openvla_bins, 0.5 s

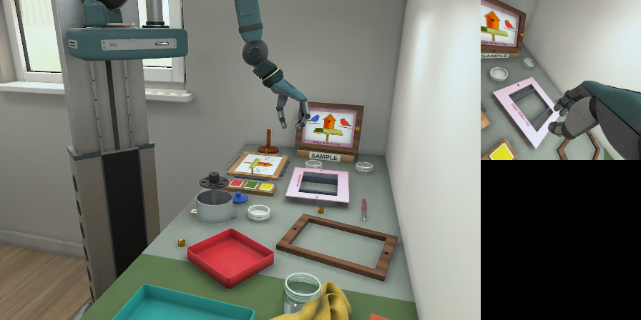R 151 -106 1139, -2 94 33, 100 3 -4, 22, tips 15 28 125, 24 66 125, 6 65 125. Base. Camera 507, 0 -94 -34

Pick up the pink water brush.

128 164 141 128 128 128 59 128 128 128 128 128 128 128 128 128 128 128 128
